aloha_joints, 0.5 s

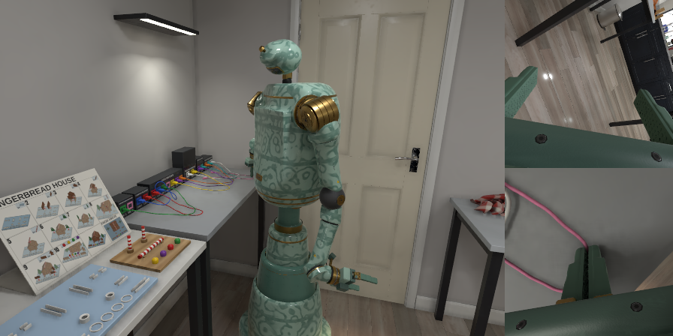R joints -43 12 73 87 70 -86 -145, -95 -653 874, 3 -20 -98, -99 -16 0, 2. L joints -18 -2 9 39 8 -107 73, -166 321 691, -90 31 -32, -2 69 72, 110. Torso joints 461. Base. Camera 638 1128 1437, -37 -89 -26, -93 38 1
[-0.308, -0.029, 0.161, 0.688, 0.136, -1.859, 1.273, 1.00, -0.747, 0.211, 1.277, 1.525, 1.219, -1.509, -2.537, 0.02, 0.461, 0.000, 0.000, 0.000]

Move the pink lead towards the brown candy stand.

[-0.309, -0.029, 0.161, 0.690, 0.136, -1.860, 1.273, 1.00, -0.790, 0.268, 1.321, 1.755, 1.269, -1.627, -2.327, 0.00, 0.461, 0.000, 0.000, 0.000]
